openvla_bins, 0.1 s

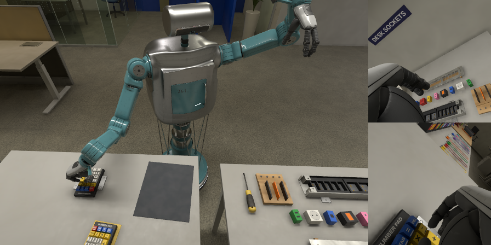R -442 258 851, 0 74 68, -100 -3 2, 9, tips 18 29 107, 18 64 108, 6 43 74. L 421 -286 737, -1 73 68, -35 -64 68, 96, tips 15 12 123, 21 -106 124, 4 -106 125. Base. Camera 819, 0 -73 -68

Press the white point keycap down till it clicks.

129 120 132 128 114 115 24 128 128 128 128 128 128 128 128 128 128 128 128 128 128 128 255 128 128 128 128 128 128 128 128 128 128 128 128
